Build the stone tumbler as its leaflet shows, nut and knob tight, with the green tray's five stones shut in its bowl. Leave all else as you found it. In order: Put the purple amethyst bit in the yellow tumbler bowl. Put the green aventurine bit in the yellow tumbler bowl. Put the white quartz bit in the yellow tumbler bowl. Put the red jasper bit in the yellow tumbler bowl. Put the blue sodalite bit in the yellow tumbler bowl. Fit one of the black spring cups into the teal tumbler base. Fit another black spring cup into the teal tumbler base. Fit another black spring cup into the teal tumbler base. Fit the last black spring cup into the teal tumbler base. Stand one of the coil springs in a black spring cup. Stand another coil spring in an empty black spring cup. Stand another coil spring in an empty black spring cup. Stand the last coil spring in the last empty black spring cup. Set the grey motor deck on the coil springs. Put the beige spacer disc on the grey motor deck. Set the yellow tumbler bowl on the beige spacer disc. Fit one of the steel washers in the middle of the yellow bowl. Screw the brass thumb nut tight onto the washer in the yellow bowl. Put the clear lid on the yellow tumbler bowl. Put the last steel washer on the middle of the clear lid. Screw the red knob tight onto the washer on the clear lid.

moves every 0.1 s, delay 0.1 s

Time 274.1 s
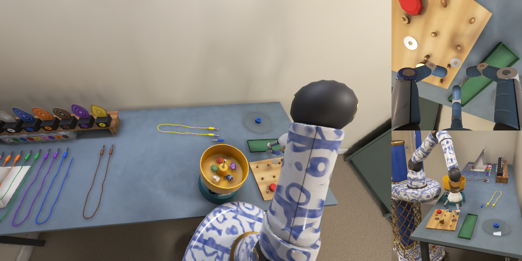C553 R599672341500600500489500599040t500472633i524514632m476514632e557553302 E519552

R501528498
R500525499
R500518499
R500512500
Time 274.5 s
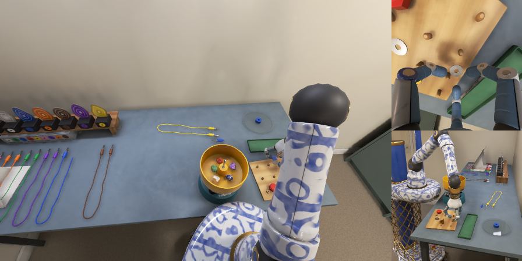C553 R599683340500600500489500599040t500472633i524514632m476514632e560558306 E519552

R500509500
R500505500
hold
hold
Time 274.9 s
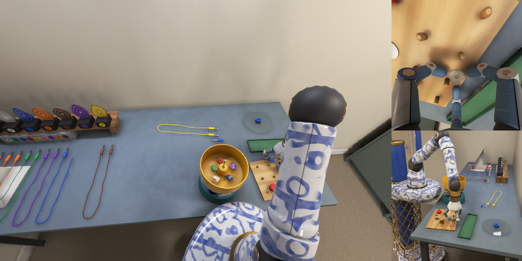C553 R599686340500600500489500599040t500472632i524514632m476514632e561559307 E519552

Rt500503500i498499500m502499500
Rt500505500i496498500m504498500
hold
Rt500504500i496498500
Ri496498501m504498501
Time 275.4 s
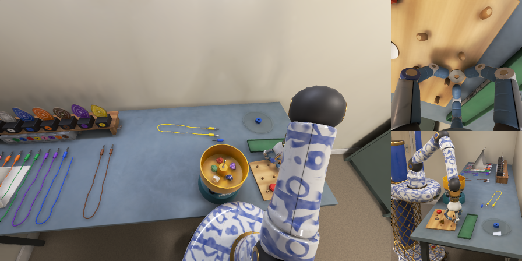C553 R599686340500600500489500599032t500476632i521512632m479512632e561559307 E519552

Rt500502501i496498501
Rt500503500i496498500m504498500
Rt500503500i495498500m504498500
Rt500504500i495497500m504498500
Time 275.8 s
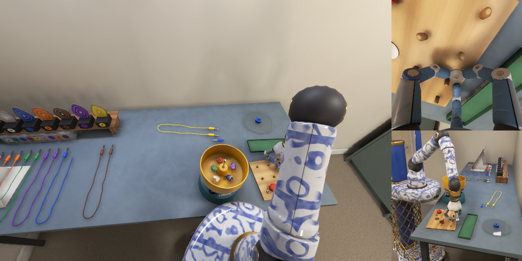C553 R599686340500600500489500599025t500479632i517510633m482510632e561559307 E519552

Rt500501500i499500500m504498500
Rt500500499i498499499m501499499
Rt500502498i496498497m504498497
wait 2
R500496500
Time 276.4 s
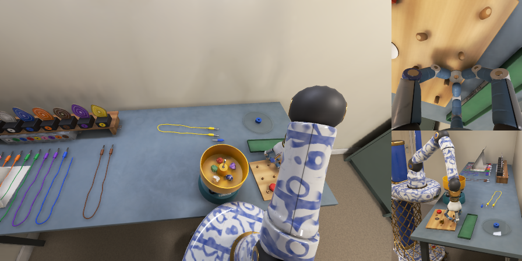C553 R599686340500600500489500599024t500479632i516509633m483510632e561559307 E519552

R500489500500499500500
R499478499500498500500
R498468498500495500500
R493457497500492500500
